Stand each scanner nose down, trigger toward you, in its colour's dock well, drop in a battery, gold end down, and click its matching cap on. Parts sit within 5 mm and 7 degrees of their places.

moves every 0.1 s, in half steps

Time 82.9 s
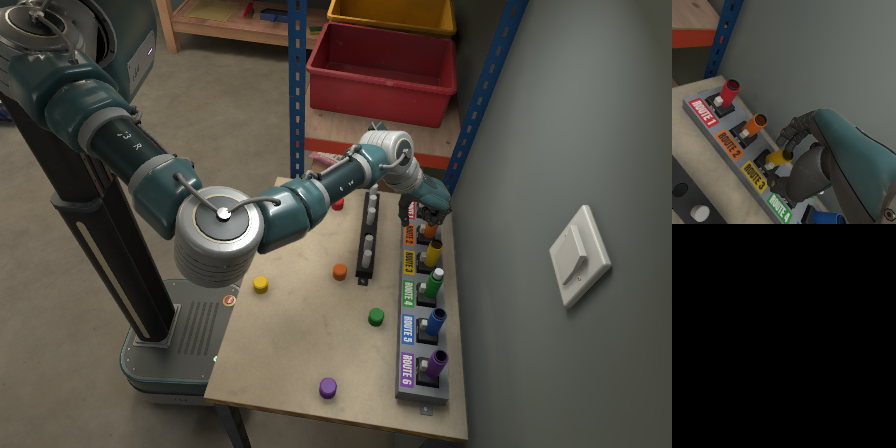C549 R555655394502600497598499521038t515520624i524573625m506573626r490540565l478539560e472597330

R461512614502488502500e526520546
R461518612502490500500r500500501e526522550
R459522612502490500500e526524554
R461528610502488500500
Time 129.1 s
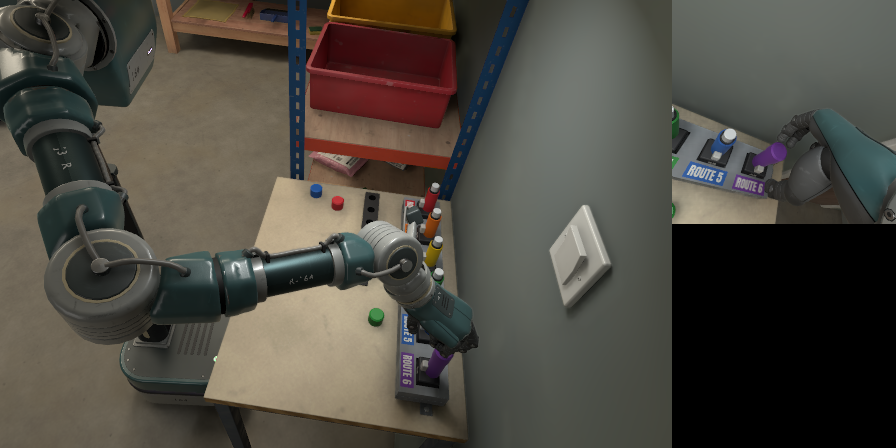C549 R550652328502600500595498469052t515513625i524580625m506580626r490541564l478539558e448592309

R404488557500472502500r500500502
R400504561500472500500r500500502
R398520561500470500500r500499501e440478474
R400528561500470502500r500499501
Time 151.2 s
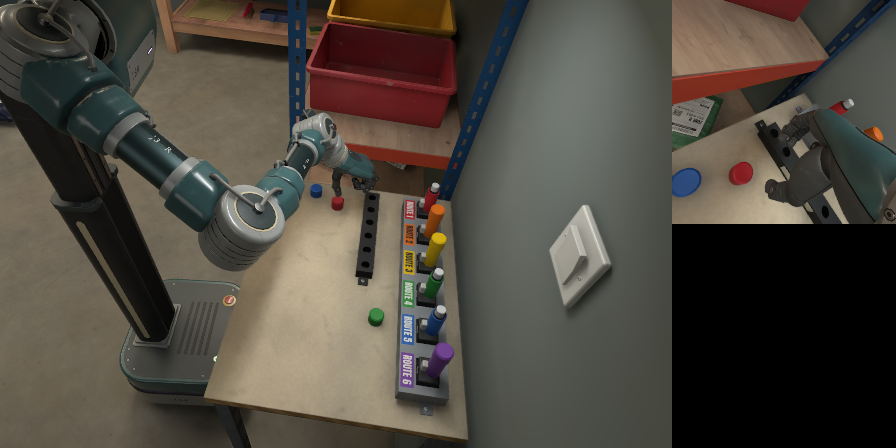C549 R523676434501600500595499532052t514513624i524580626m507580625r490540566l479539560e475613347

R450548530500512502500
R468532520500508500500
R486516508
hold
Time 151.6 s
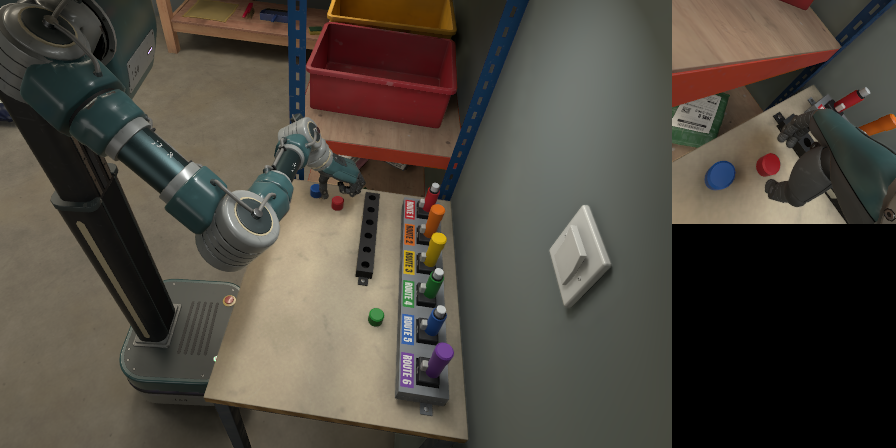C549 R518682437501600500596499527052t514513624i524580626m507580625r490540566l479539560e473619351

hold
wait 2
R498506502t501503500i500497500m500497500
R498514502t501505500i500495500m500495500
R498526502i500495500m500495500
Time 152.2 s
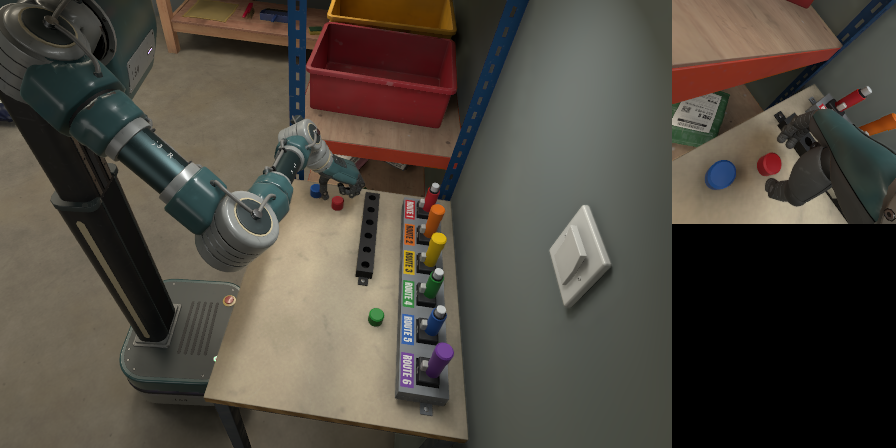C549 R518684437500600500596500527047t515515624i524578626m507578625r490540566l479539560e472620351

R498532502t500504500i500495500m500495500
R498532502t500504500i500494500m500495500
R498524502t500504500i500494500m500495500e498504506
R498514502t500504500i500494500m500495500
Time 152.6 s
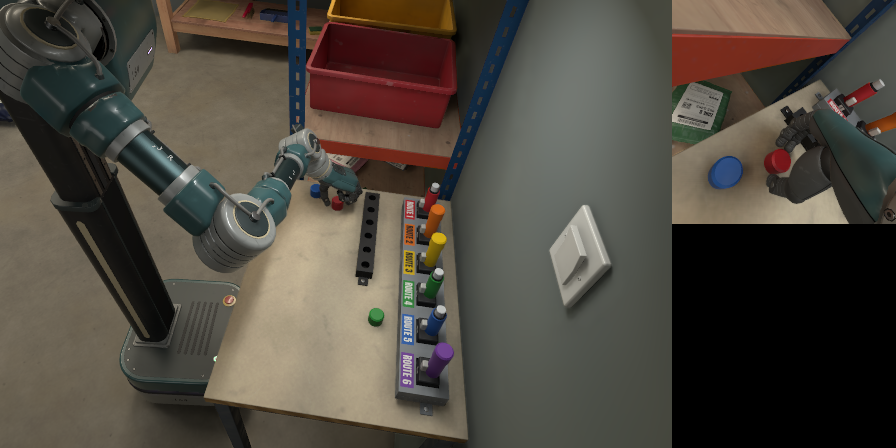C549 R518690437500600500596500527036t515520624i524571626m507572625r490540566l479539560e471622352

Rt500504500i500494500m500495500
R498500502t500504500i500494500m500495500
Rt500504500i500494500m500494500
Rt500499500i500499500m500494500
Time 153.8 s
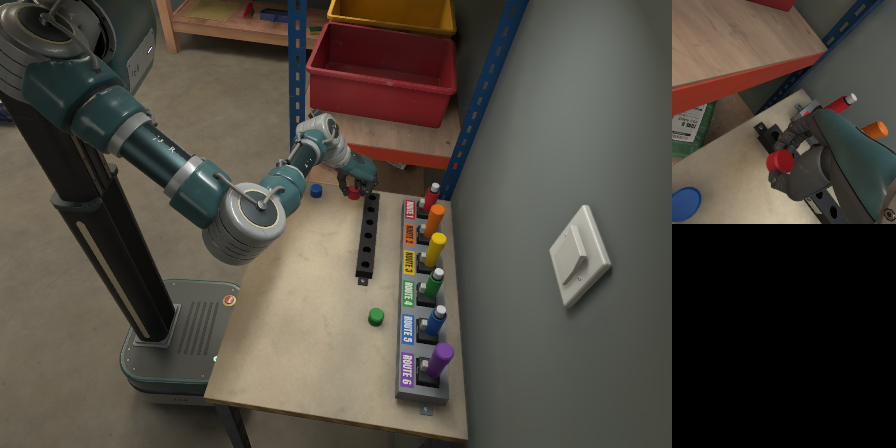C549 R530676434500600500597500523024t515525624i524563625m506565625r490540561l479540555e476614351

R588426487498508500500r500500497l500500498
R592430485500508500500
R594434483500508500500r500501498l500500498
R598442483500508500500e530454526
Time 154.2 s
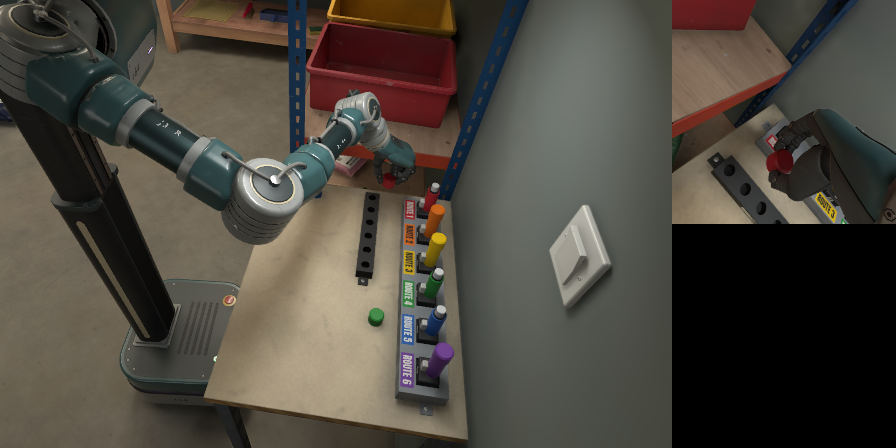C549 R549662430500600500598500518024t515525624i524563625m506564625r491540558l479540553e483605355

R600452483500506498500
R592468485500506498500r499501499l500501499
R580484487500506498500
R556496490500506498500
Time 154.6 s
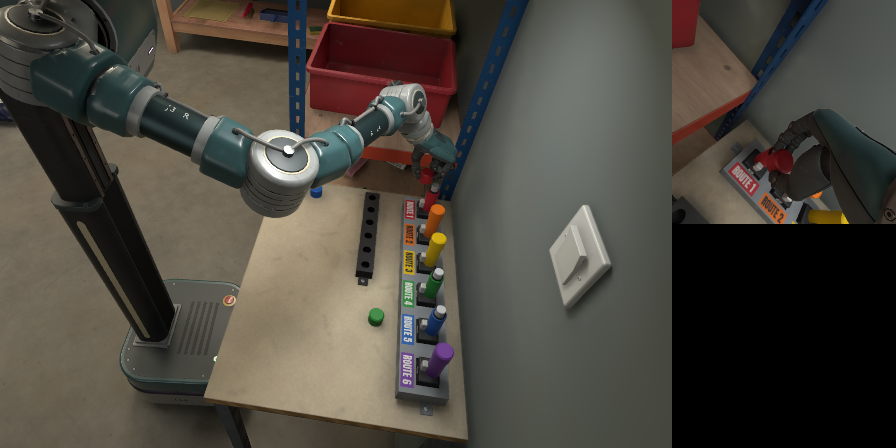C549 R568654427500600500599500513024t515525624i524563625m506564625r490541557l479541552e488599362

R532504494r500501499l500501499
R512504498
hold
R498500502
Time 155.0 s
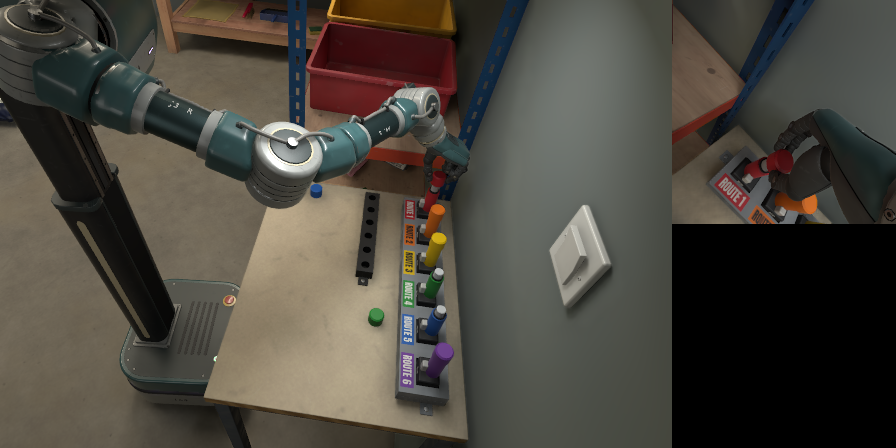C549 R573655426501600500599499512024t515525624i524563625m506564625r490542556l478542551e488599365

hold
hold
R498504504
R498508504
R496516504500500498500
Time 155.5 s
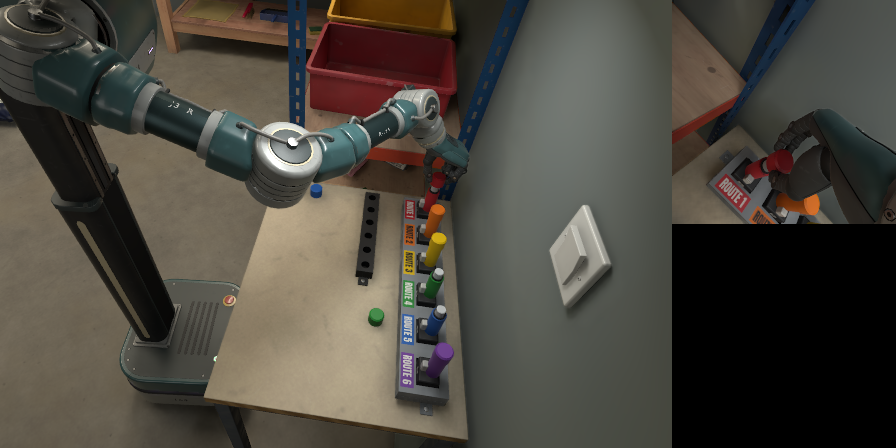C549 R573656426501600500599499512024t515525624i524563625m506564625r490542556l478542551e488599366

R496520504
R496522504
R498520504
R498518502
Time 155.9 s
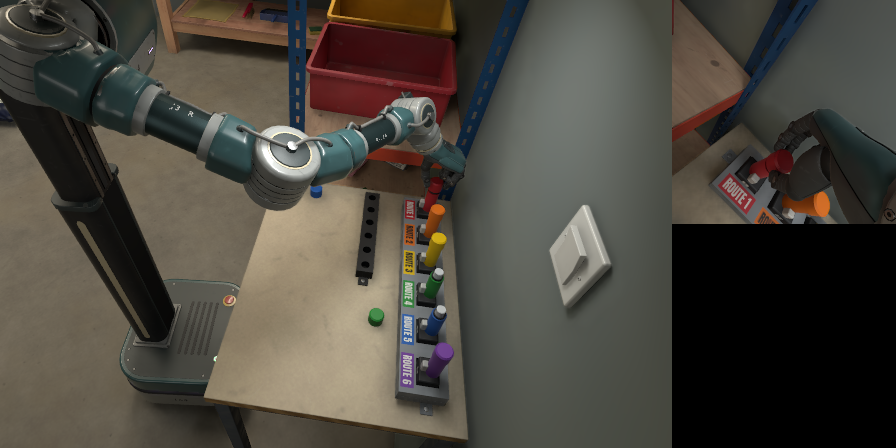C549 R573661426501600500599499512024t515525624i524563625m506564625r490542556l478542551e488601367

R498512502
R498506500
hold
hold
R498508502t504527491i498485495m499487494r500501500
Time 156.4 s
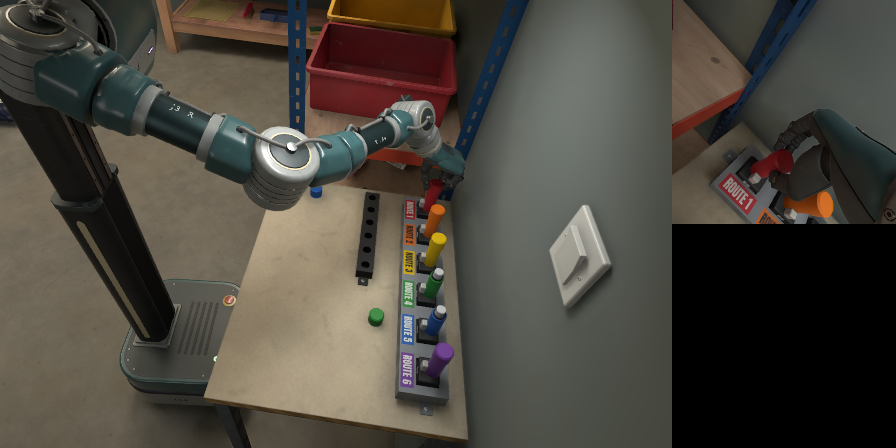C549 R573662426501600500599499512024t515525624i524563625m506564625r490542556l478542551e487602367

R496516502t504532488i497483494m499484493
R496524502t504533487i497482493
R498532500
R498542500
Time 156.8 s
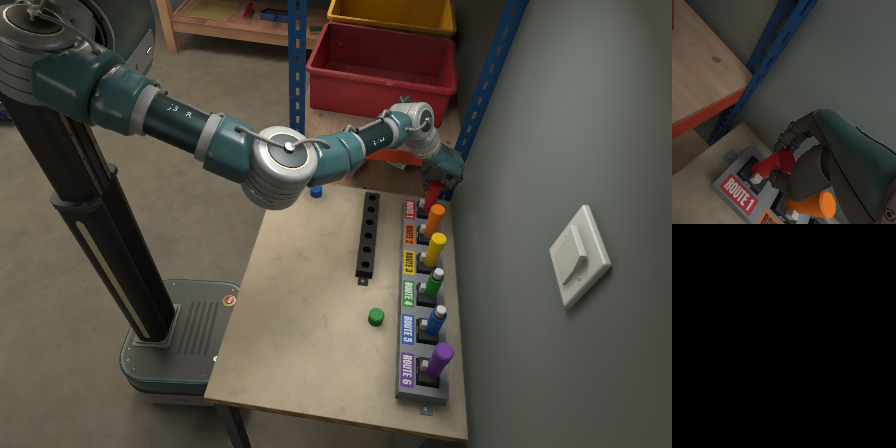C549 R573663426502600501599498512022t515525624i524561625m506564624r490543556l478542551e487603368

R496550500
R496552500498500502500e496514508
hold
R496546498
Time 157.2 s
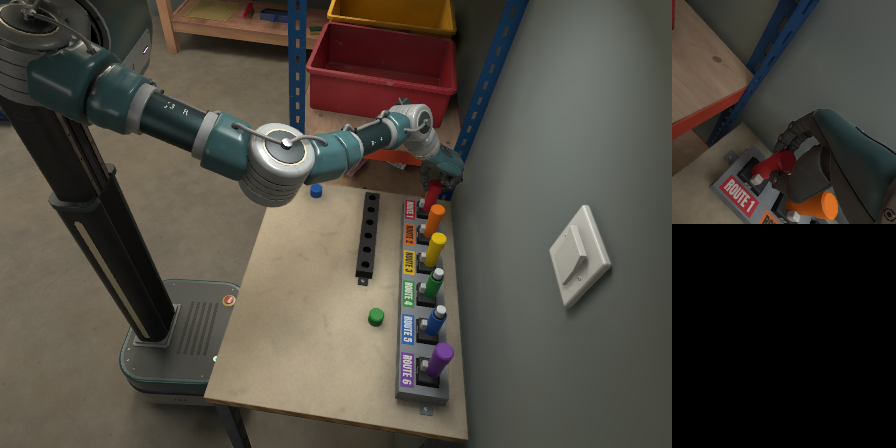C549 R573664427504600501599496512022t514525623i524560624m506563624r490543556l478542551e487603369

R496538498
R496524498
R496508498
R496498498
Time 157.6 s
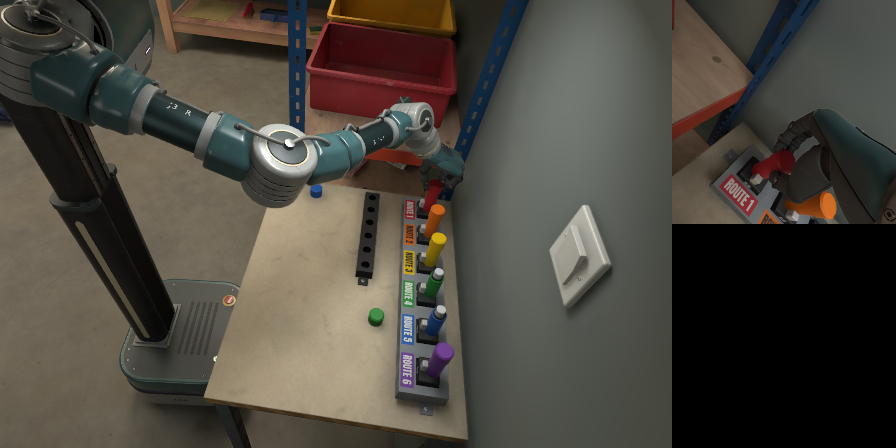C549 R573663427502600500599498512022t514525623i524561625m506563624r490543556l478542551e488602368

R496490500
R496488500
hold
hold
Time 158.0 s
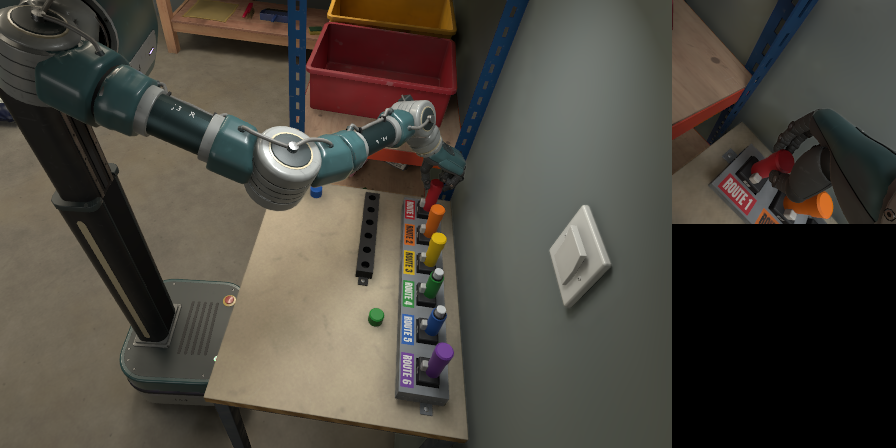C549 R573662426501600500599499512022t515525623i524561625m506564625r490543556l478542551e488602367

hold
hold
hold
R498500502t502527491i498486495m500487494
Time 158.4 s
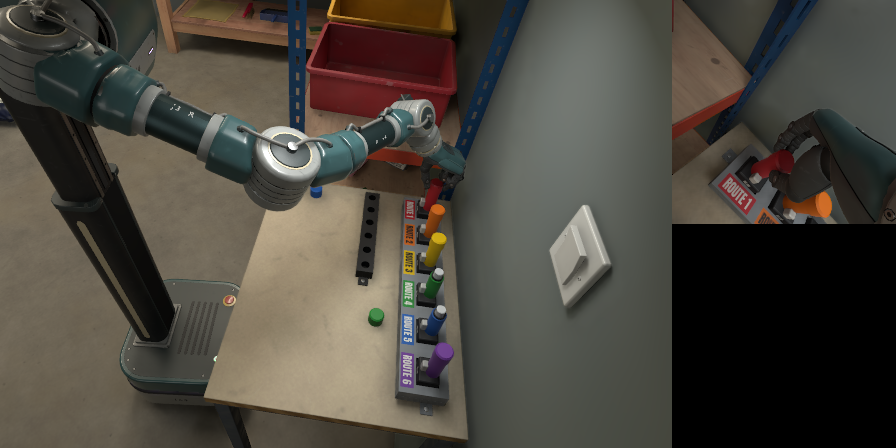C549 R573662426502600500599498512022t515525623i524561625m506564625r490543556l478542551e488602366

R498502502t501511498i499495499m500495498
Rt500499500i500501500m500501500
R496500502t500499500i499501500
R496500502t500499500i500502500m500502500
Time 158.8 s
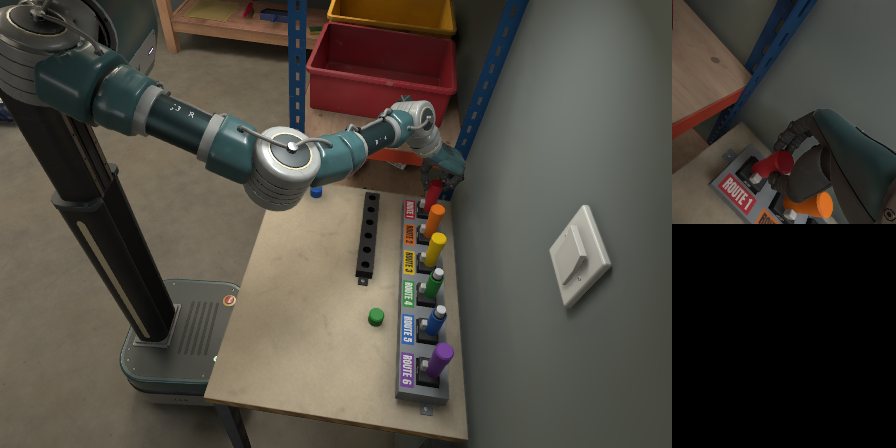C549 R573662426502600500599498512027t515523624i524563625m506565625r490543556l478542551e487602367

Rt500499500i500502500m500502500
R498498502t500496500i500506500m500505500r500500501l500500501
R498496502t501492500i500513500m500510500r500499502l500498504
R496486502t501491500i500514500m500512500r500498506l500499503
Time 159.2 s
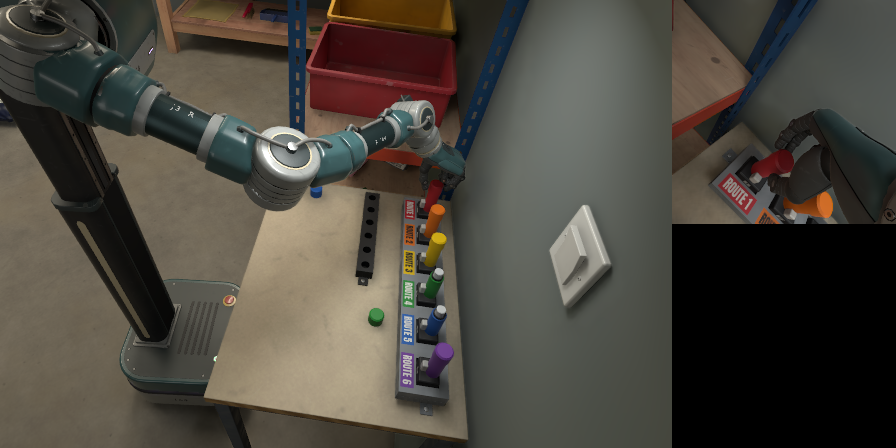C549 R573662426502600500599498512036t515519624i524570626m506571625r490543557l478541552e487602367

R490472504502500502500t500494500r500499504l501498505
R476454508504498506500l500500503
R458442514506494508500r500498503l500500503
R432440520510492512500r500498504l500500502e496480458
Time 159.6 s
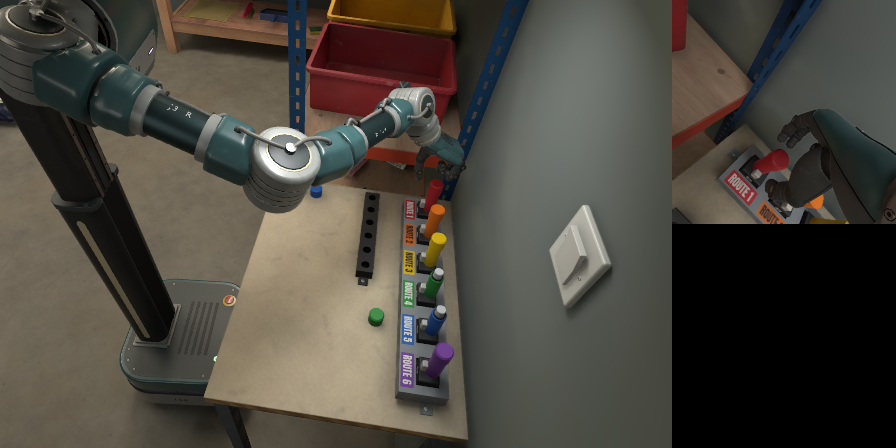C549 R569654428499600503599501514052t515513624i524580626m506580625r490541562l478540557e488599362

R412450525512492514500e492486456
R398466529512490514500r500500502l501500501e486496456
R390480533510490512500r500501501l501500501e484508462
R386496533508488508500e482516468
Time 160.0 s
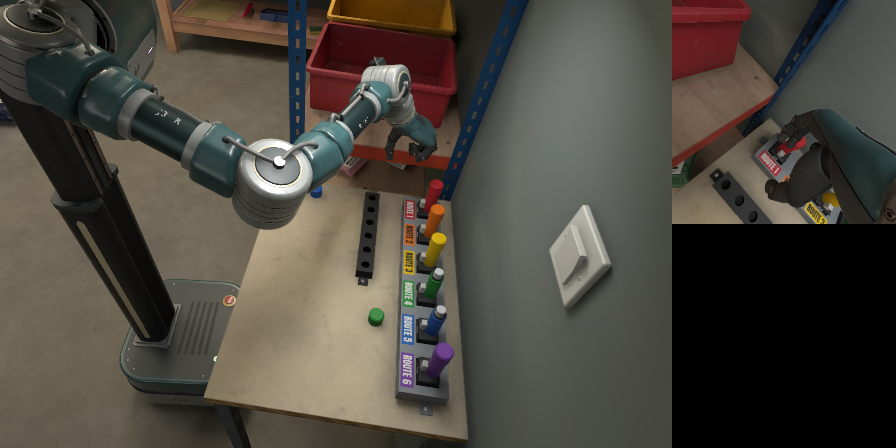C549 R549646433490599510598508521052t515513624i524580626m506580625r490540565l479540558e485598353

R386510535506488506500l500499501e482522474
R388524535502488502500
R392538535500486500500
R400552531498486498500
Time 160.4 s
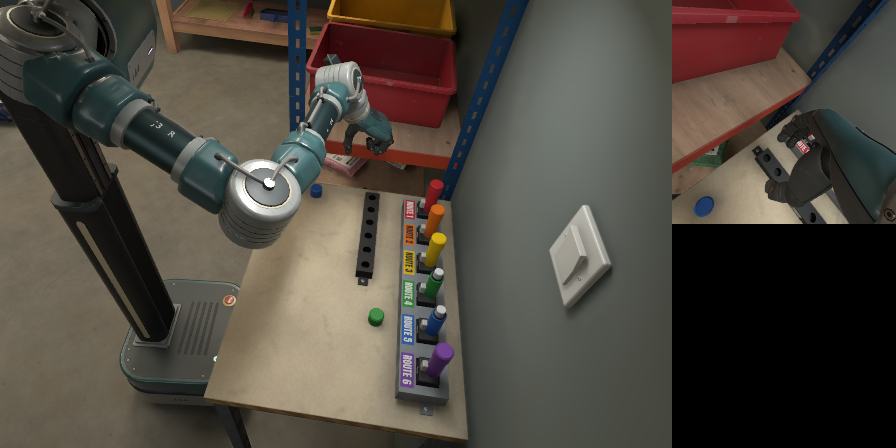C549 R526650440488599512595509529052t515513624i524580626m506580625r490540566l479539559e481604349

R408566529498486496500
R418580527496484492500e480544508
R430590524492484488500e480544514
R444594520490486486500e478546518
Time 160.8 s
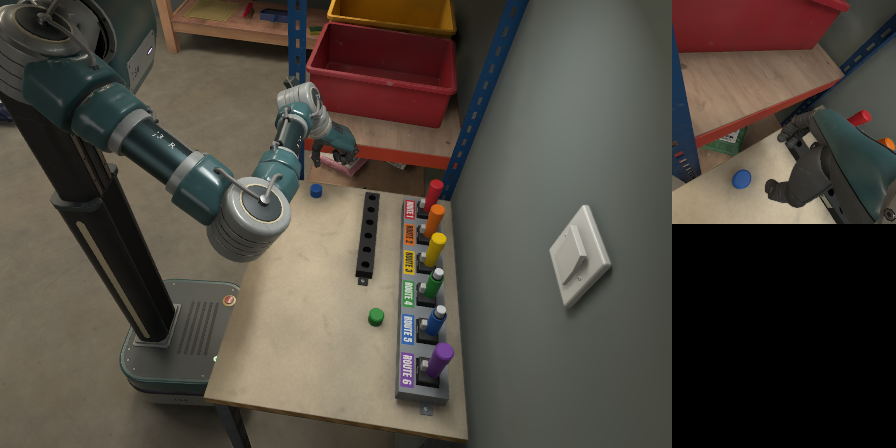C549 R510666445492599507592505539052t515513624i524580626m506580625r490540566l479539559e477613350

R456592516490486486500e478546520
R472574512490488488500e484534516
R482550508494492492500
R492524504
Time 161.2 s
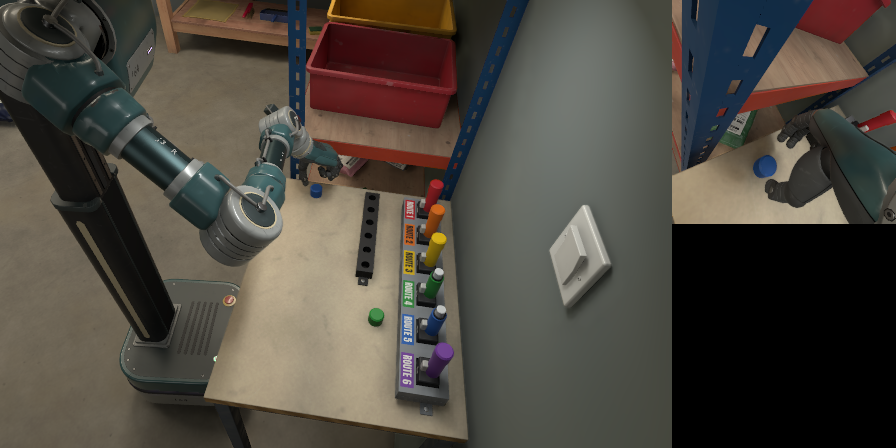C549 R504681448500600501589500546052t515513624i524580626m506580625r490540566l479539559e473620354

hold
hold
R498498502498500500500
hold
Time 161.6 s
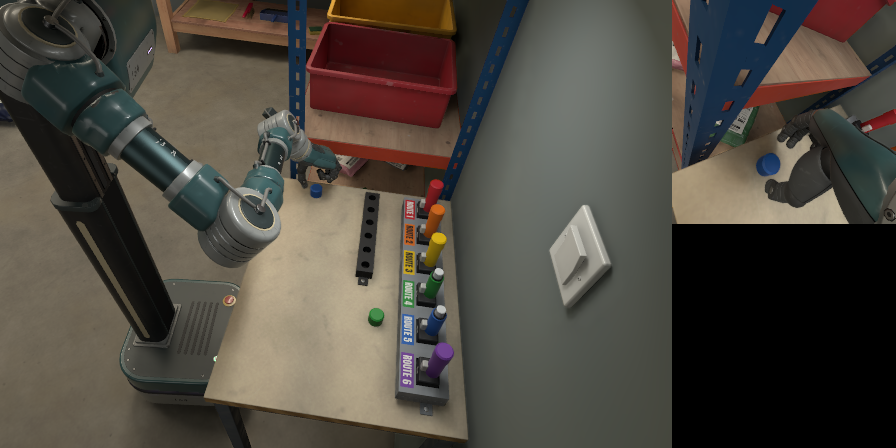C549 R504682447500600500588500547052t515513624i524580626m506580625r490540566l479539559e473621354

hold
R498508502t500503501i499497500m500497500
R500518502t500505501i499495500m500495500
R498530502t500505500i500495500m500495500
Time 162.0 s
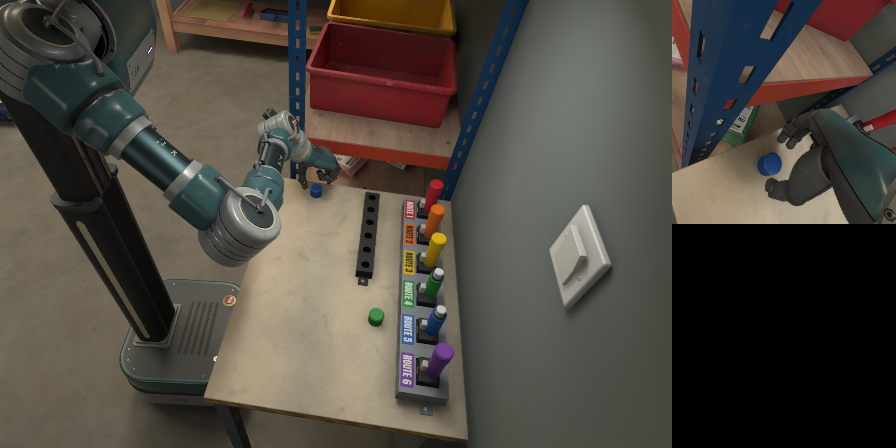C549 R504684447500600500588500547047t515515625i524577626m506577625r490540566l479539559e473622355

R498534502t500505500i500495500m500495500
R498530502t500505500i500495500m500495500
R498520502i500494500m500495500
R498512502t500504500i500494500m500495500
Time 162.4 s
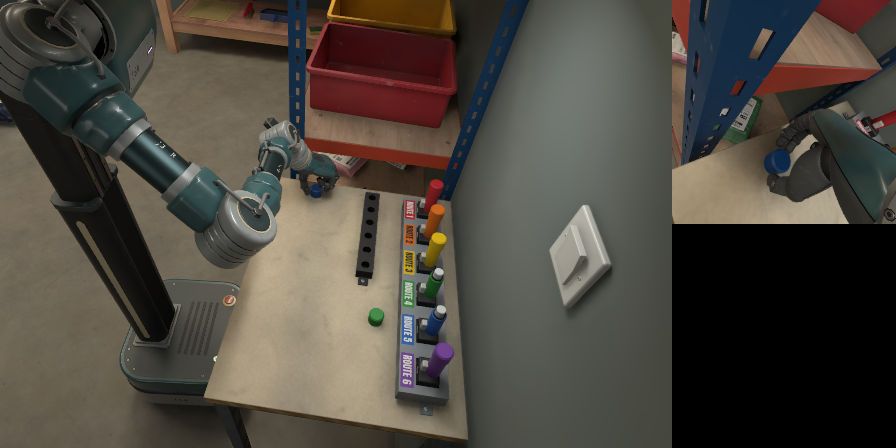C549 R504690447500600500588500547035t515521625i524571626m506571625r490540566l479539559e471624355

Rt500505500i500494500m500495500
R498500502t500505500i500494500m500495500
Rt500505500i500494500m500495500
Rt500501500i500499500m500499500
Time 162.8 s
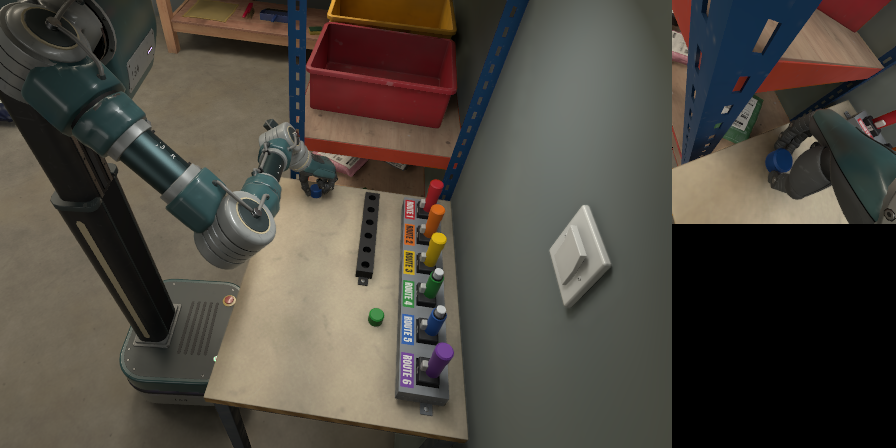C549 R504691447500600500588500547026t515524625i524565626m506566626r490540566l479539559e471625356

R498498500t501509498i499497499m500497499r500500499l500500499
R502492496t502516495i499494497m500494497r500500497l501500497
R508484486t502521494i499490497m500491496
R518472466t502519495r500500497l501501497e508472466
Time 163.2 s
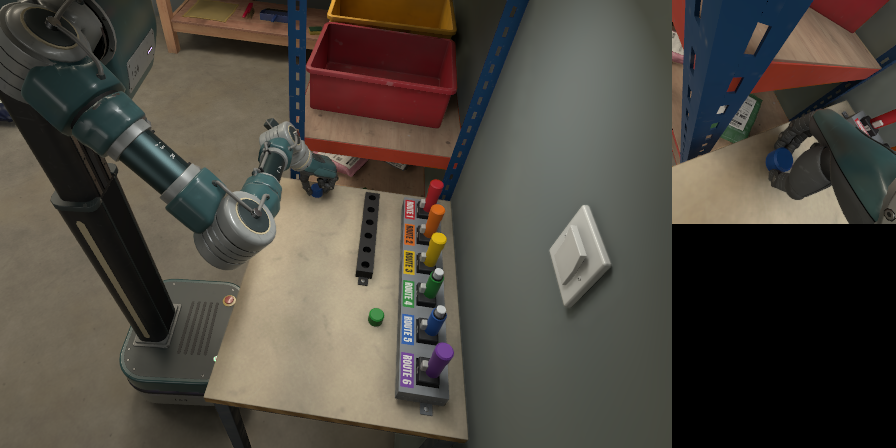C549 R504689446500600500588500547024t515527624i524565625m506566625r490540563l479539557e471624354

R530466444500502500500i498489497m500491496r500500497l501501497e506460448
R543460424e500452434
R549458412500504500500m500491497r500500497l500500498e494448428
R553456406e491444426
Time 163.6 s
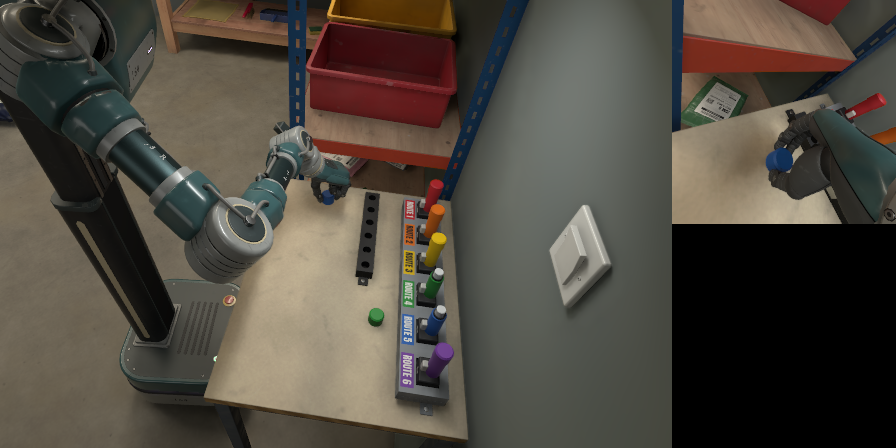C549 R512681431500600500589500545023t515526624i524564625m506565625r491540560l479540554e471614342

R555458406r500501497l500500498e486444430
R555458406500502500500e482444436
R553458406500504500500e480444442
R553458406r499501498l500501499
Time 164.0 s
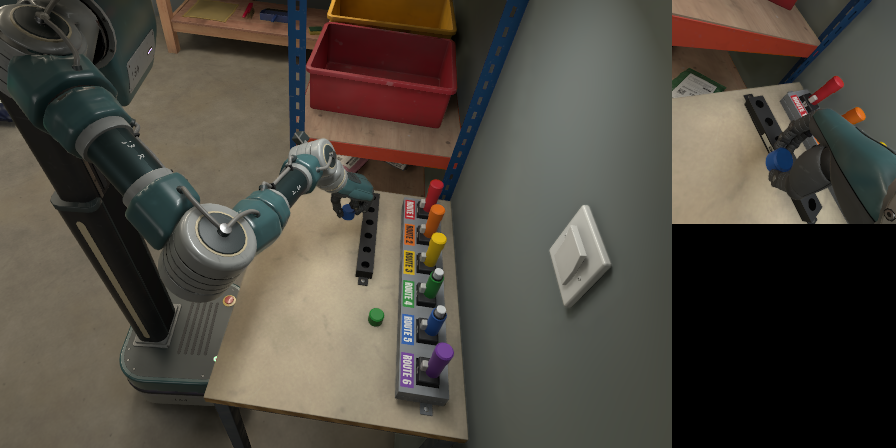C549 R524673411500600500590500543023t515526624i524564625m506565625r491541558l479540552e467603328

R553460404498504500500
R555460404
R555460404
R555460404500502498500r500502499l500501499
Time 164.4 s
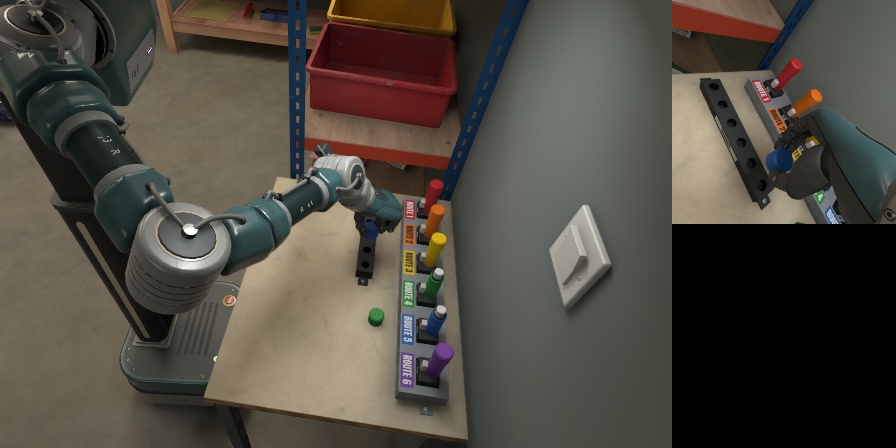C549 R535664391500600500591500542023t515526624i524564625m506565625r490542556l479541552e463593319

R553462404500504498500e484458474
R553466404500504500500
R555468404500504500500
R555472402
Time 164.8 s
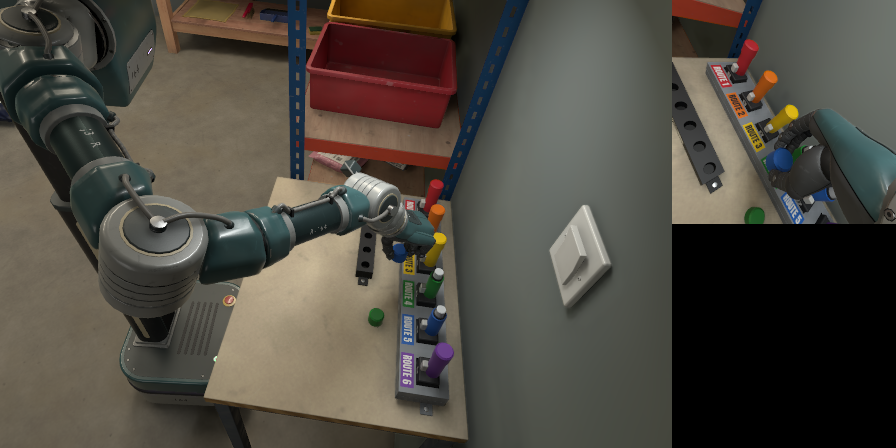C549 R546657371500600500592500540023t515526624i524564625m506565625r490543556l478542551e460586315

R555476402498502500500
R553486406498504500500
R549494414
R538502432
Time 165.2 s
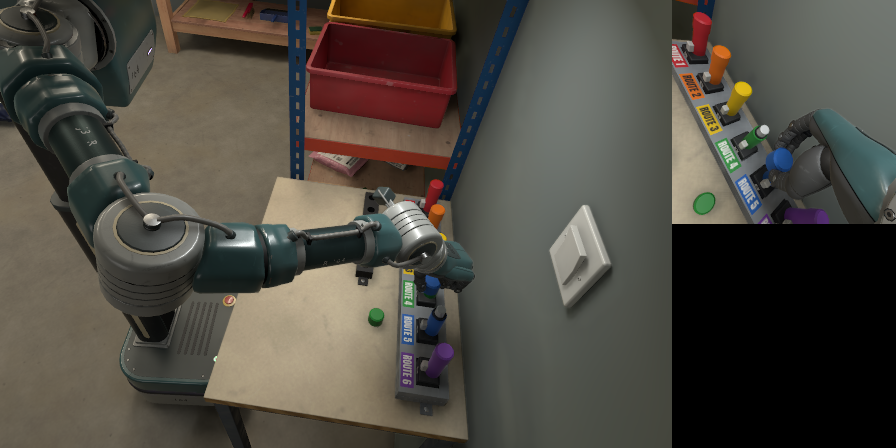C549 R557654351500600500593500537023t515526624i524564625m506565625r490543555l478542551e460585315

R524506452
R510504476
R502500494500502498500
hold
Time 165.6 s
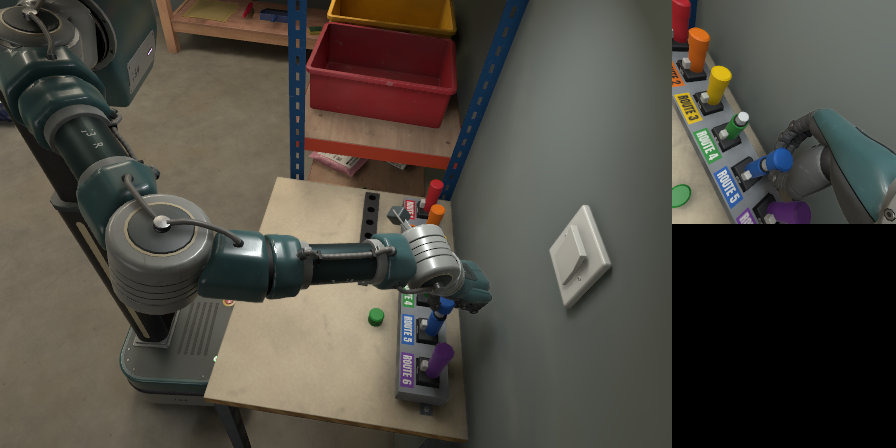C549 R561655344500600500593500537023t515526624i524564625m506565625r490543555l478542551e461587316

hold
R498502502
R498508502
R498516504
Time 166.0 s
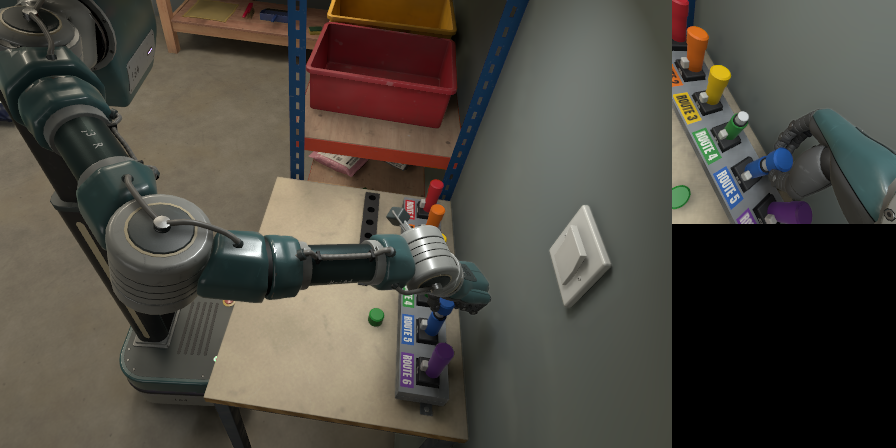C549 R561656344501600500593499537023t515526624i524564625m506565625r490543555l478542551e461587316

R498520504e508508508
R498520504e508508508
R498518502e504506506
R496516502
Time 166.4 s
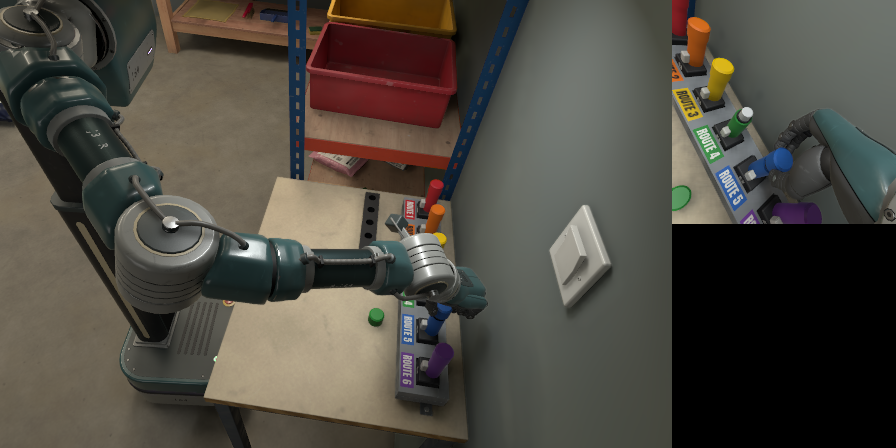C549 R561661344500600500593500537023t515526624i524564625m506565625r490543555l478542551e462589317

R496510502
R498504504
hold
hold
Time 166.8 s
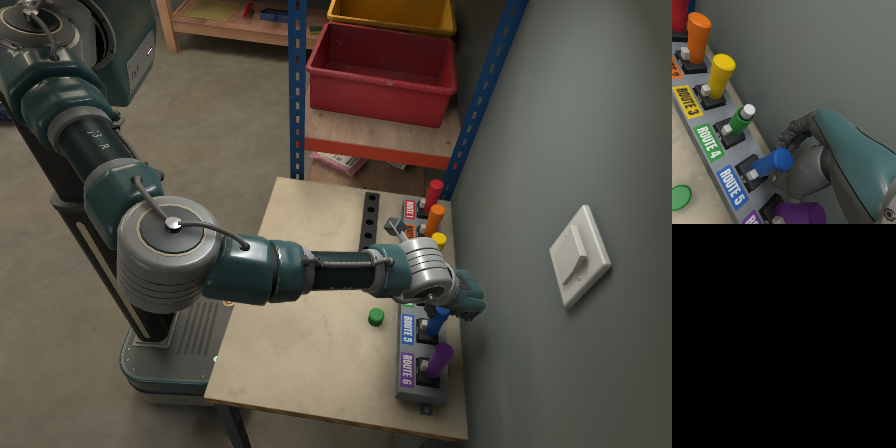C549 R561662344501600500593499537023t515526624i524564625m506565625r490543555l478542551e463589318

R496508502t502523493i498488497m500490496
R496516502t503532488i498484495m499485494r500500501
R496526502t503534487i498483494m499485493
R496534502t504535486i497482493m499484493
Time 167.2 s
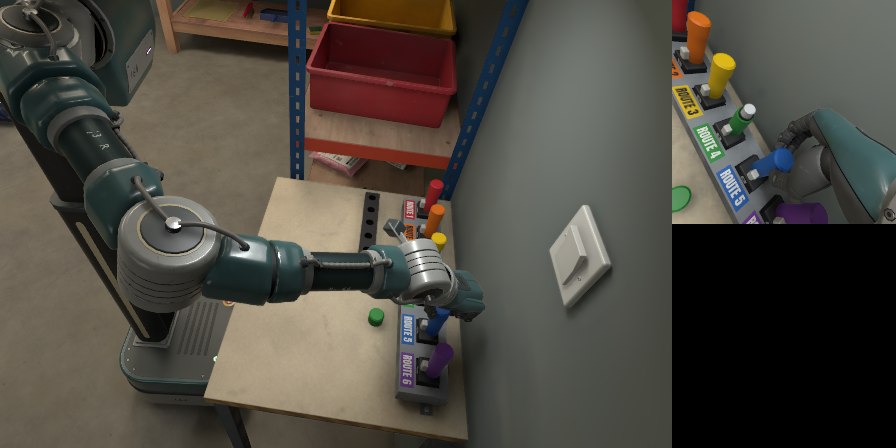C549 R561663344502600500593498536022t515527624i524563625m505564625r490543556l478542551e463590318

R496544502500498502500i497483494
R494552502
R494554500
hold
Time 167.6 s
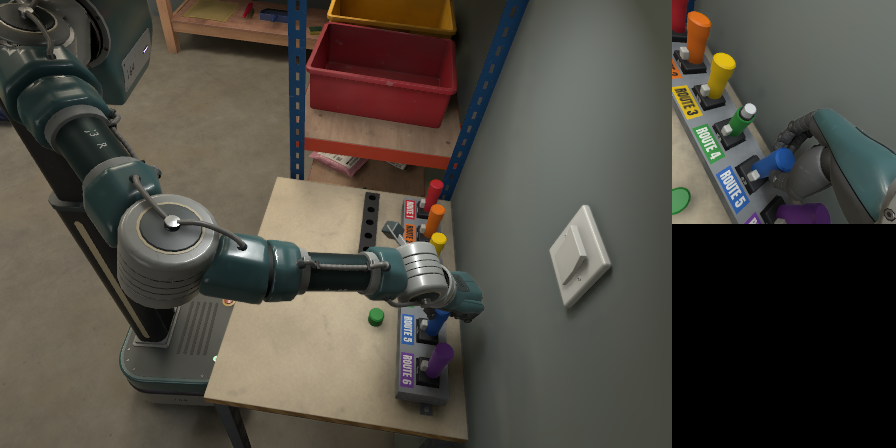C549 R562663344503600501593497537022t515526624i525562625m505563624r490543556l478542551e463591319

R494548502
R494540502
R494526502
R494510502
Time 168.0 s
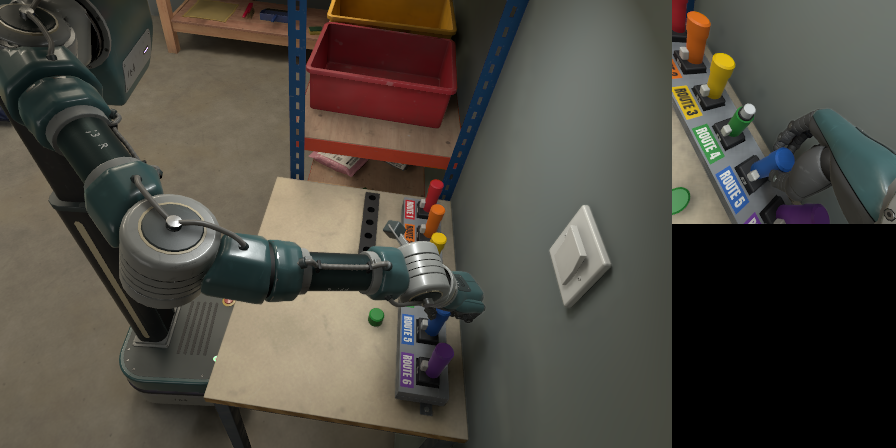C549 R562663344502600501593498537022t515526624i525562625m505563624r490543556l478542551e464591319

R494498502
R494490502
R494490504
hold
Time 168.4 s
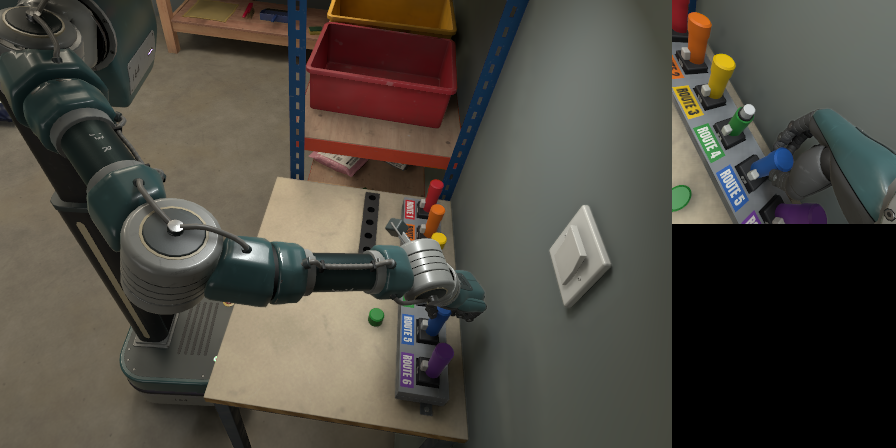C549 R562662344500600501593500537022t515527624i525563625m505564625r490543556l478542551e463590318

hold
hold
hold
R498496502
Rt503528490i497486495m500487494r500500499
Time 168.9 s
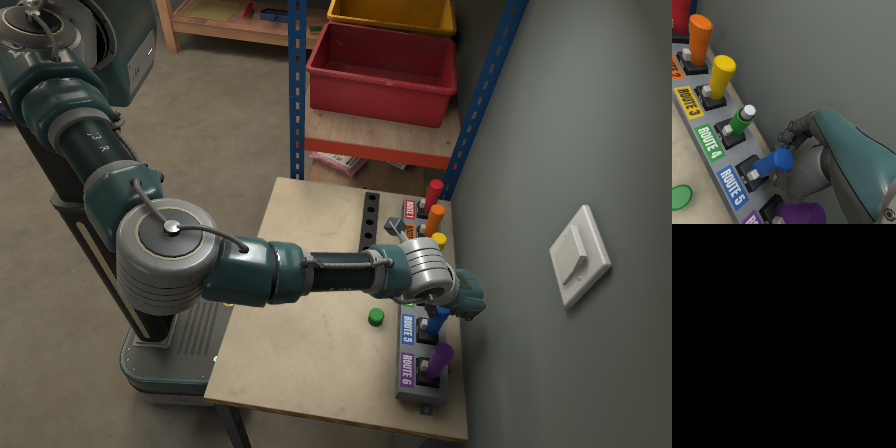C549 R561662344501600501593499537022t515527624i525563625m505564625r490543556l478542551e462590318

R498498502t501511497i499494498m500495498r500500499
R498500502t500499500i500501500m500501500r500500501
Rt500499500i500501500m500501500r500500501
R498500504t500499500i500502500m500502500
Rt500499500i500502500m500502500
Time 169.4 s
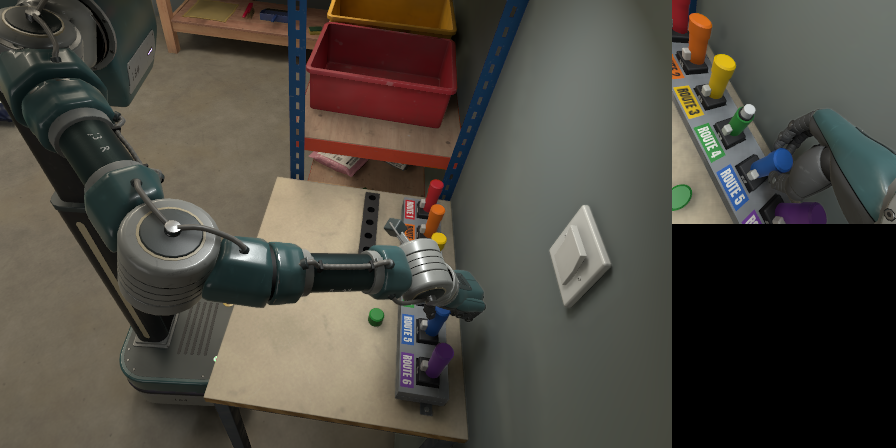C549 R561662344501600501593499537027t515524624i525566626m505566625r490543557l478542551e462590318

Rt500496500i500506500m500505500l500500501
R496496502t500491500i500511500m500510500r500499502l501497503
R496494502t500490500i499513500m501512500r500497504l501498505
R494484504r500499503l500499503
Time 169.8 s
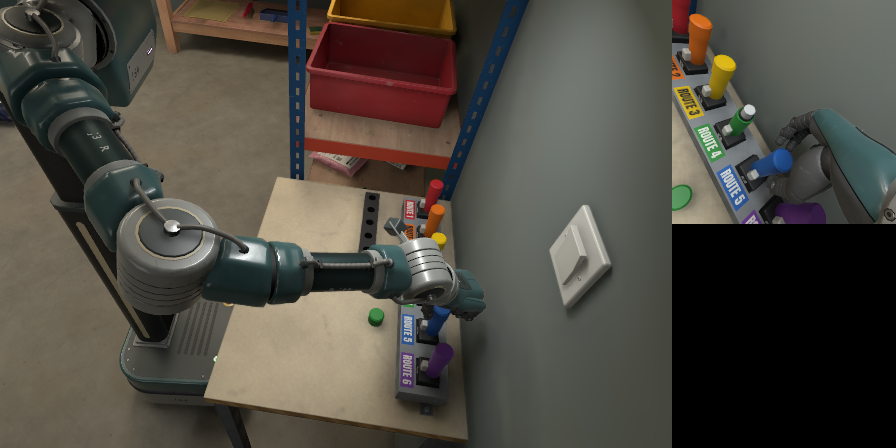C549 R561662344501600500593499537044t515516624i525576626m505576625r490542559l479539553e462590318

R490470506500496500500t500497500r500497504l500500505
R472462514500488500500r500498503e482480482
R454464520500482500500r500498503l501499504e470480474
R434488530500474500500r500500502l500500502e462492472
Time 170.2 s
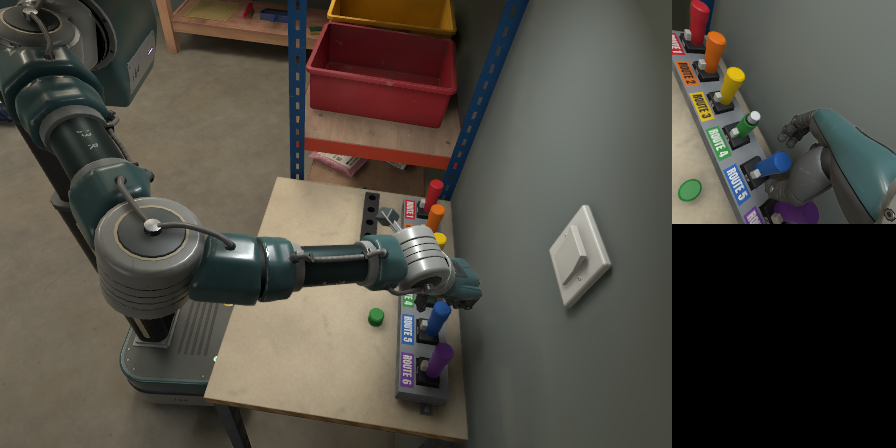C549 R557655346501600500590499544052t514513624i524580626m506580625r490539563l479539558e458586314

R422522535500466500500e460510476
R422558537500464502500r500501501l500500501e474524488
R434580532500464500500r500501501e484536498
R450594526500464500500r500501501e496548510
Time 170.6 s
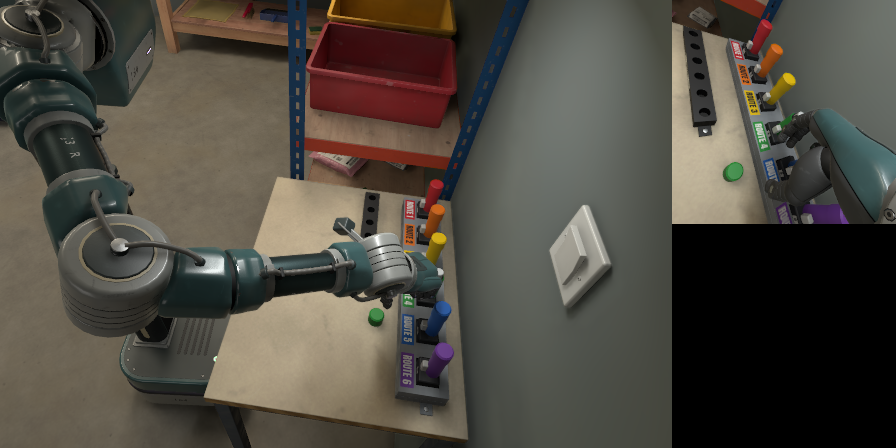C549 R542665353501600500576499564052t514513624i524580626m506580625r490540565l478539560e452589310

R462594520500468500500r500501501e500552516
R476576514500474500500e508544520
R484554508500482500500
R492528504
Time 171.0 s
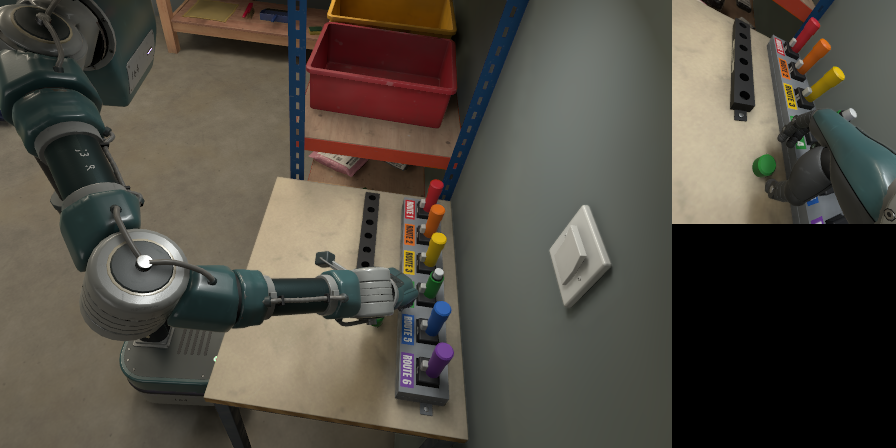C549 R537681355500600500563499578052t514513624i524580626m506580625r490541566l479539560e453598314

hold
hold
hold
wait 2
R498496502
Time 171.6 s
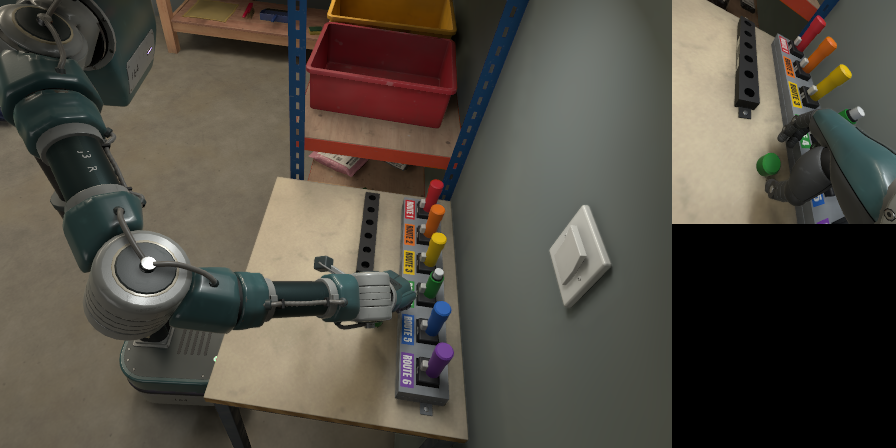C549 R536683355500600500562500578052t514513624i524580626m506580625r490541566l479539560e453599314

hold
hold
hold
R498510502t501505500i500495500m500495500
R498522502
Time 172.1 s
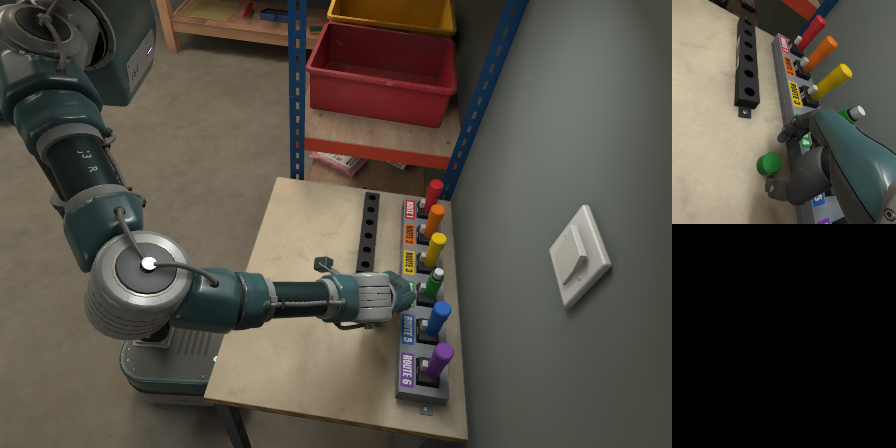C549 R536684355500600500562500578047t515515624i524578626m506578625r490541566l479539560e453599314

R498532504t500505500i500495500m500495500
R498532502t500504500i500494500m500495500
R498526502t500504500i500494500m500495500
R498514502t500504500i500494500m500495500
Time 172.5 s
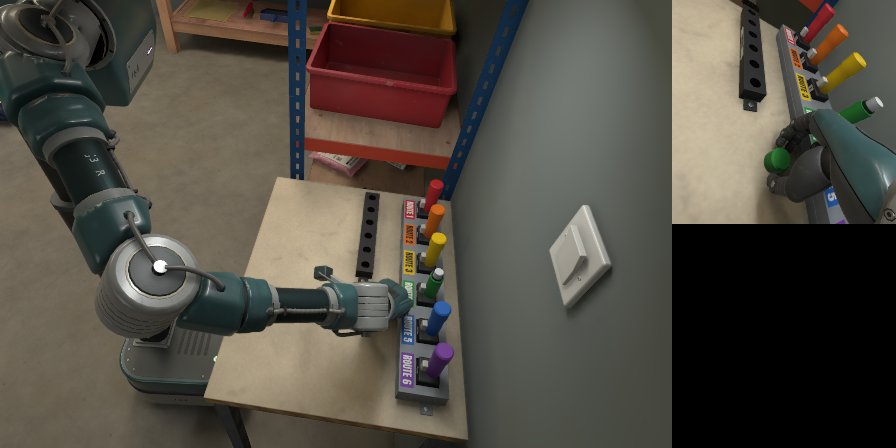C549 R536690355500600500562500578035t515521625i524571626m506571625r490541566l479539560e454603316

Rt500504500i500494500m500495500
R498500502t500504500i500494500m500495500
Rt500505500i500494500m500495500
Rt500505500i500494500m500495500
